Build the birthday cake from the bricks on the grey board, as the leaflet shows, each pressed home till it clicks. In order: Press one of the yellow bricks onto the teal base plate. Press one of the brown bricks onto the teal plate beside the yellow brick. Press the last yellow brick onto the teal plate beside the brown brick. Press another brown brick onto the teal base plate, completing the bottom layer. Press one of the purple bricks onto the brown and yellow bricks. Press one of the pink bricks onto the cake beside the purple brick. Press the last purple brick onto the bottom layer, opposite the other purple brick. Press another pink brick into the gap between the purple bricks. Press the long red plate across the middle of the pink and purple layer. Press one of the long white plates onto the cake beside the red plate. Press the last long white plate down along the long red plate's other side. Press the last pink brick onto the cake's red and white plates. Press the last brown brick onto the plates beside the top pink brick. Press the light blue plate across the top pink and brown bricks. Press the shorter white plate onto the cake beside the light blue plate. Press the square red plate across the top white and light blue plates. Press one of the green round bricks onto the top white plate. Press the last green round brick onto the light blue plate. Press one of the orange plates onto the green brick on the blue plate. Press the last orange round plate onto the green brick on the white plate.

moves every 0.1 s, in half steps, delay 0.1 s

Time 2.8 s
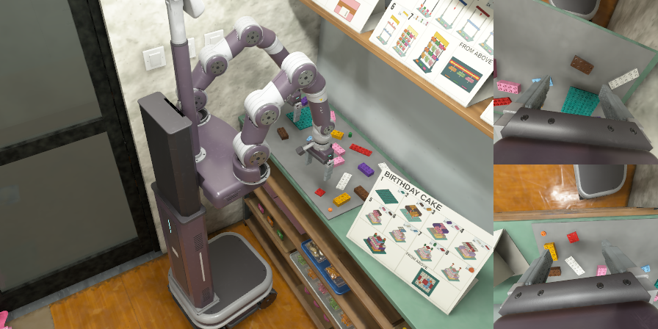C544 R562816563499600499442500582094e537695553 L543817650499600500443500582094e499707636

B497505454
B497505448
B496506442
B496506436
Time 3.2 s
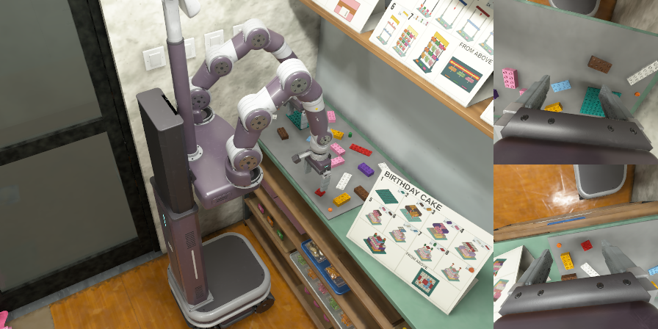C544 R558816550499600500455500589094e532695544 L552817639499600500455500589094e506707631

B496507431
B496507428
B495508424
B495508420
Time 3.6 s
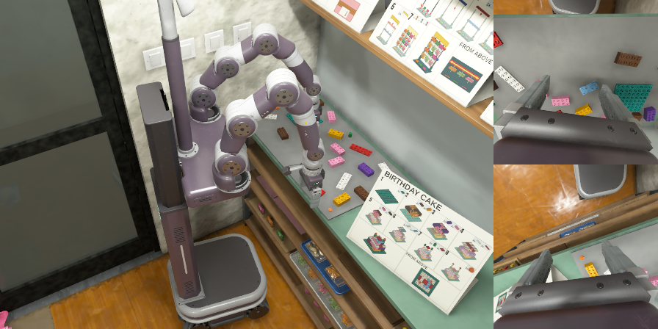C544 R549816531499600500474500597094e523695532 L561817619499600500475500597094e514707622

B496508419
B496508417
B495509417
B495509417
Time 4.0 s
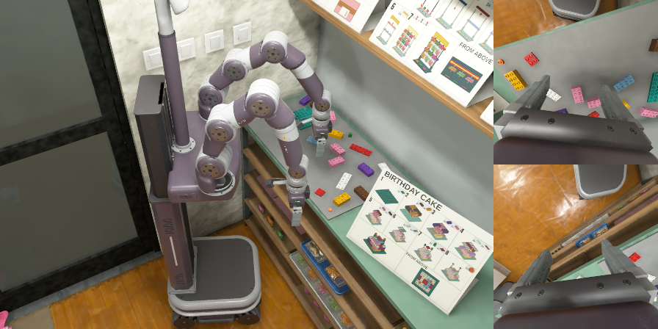C544 R534816512499600500499500600094e508695519 L567817594499600500500500600094e522707609

B495508417
B495508418
B495508420
B496508424
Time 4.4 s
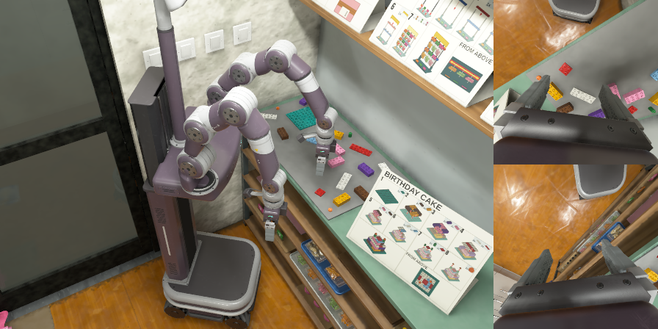C544 R513816497499600501524500597094e491695511 L567817569499600500524500597094e527707594

B496507428
B496507431
B496506437
B496506442
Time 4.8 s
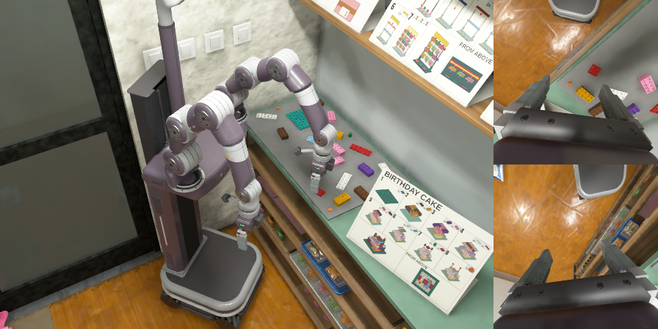C544 R494816489499600501544500590094e474695507 L561817548499600500544500590094e527707580

B497505448
B497505454
B498504461
B498503469
